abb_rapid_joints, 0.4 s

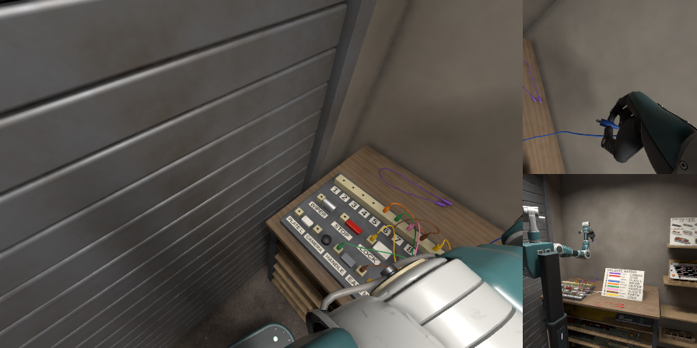R joints -8 71 86 92 17 -114 -35, 126 -748 1404, -34 -36 -87, 70 -71 1, 1, tips 18 34 107, 19 55 108, 6 45 63, -10 43 55, -22 42 51. Torso joints 880. Base. Head -25 52. Camera 118 -39 1594, 56 -26 -79, -42 -91 0
MoveAbsJ [-7.8,70.9,86.3,92.0,16.7,-113.5,-34.9], vmax, fine, tool0;
g_MoveTo 1.4;
Set_thumb [17.7,33.9,106.6];
Set_index [19.3,55.5,108.4];
Set_middle [6.3,45.0,62.8];
Set_ring [-10.1,43.1,55.3];
Set_little [-21.8,41.9,50.6];
Set_torso [879.5];
Set_base [0.0,0.0,0.0];
Set_head [-25.0,51.9];

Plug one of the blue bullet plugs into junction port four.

MoveAbsJ [-7.7,71.0,86.3,92.2,16.7,-113.6,-35.0], vmax, fine, tool0;
g_MoveTo 0.0;
Set_thumb [18.6,42.5,102.0];
Set_index [20.3,46.0,103.0];
Set_middle [6.3,45.0,62.2];
Set_ring [-10.8,42.9,55.3];
Set_little [-21.8,42.1,50.5];
Set_base [0.1,0.0,0.0];
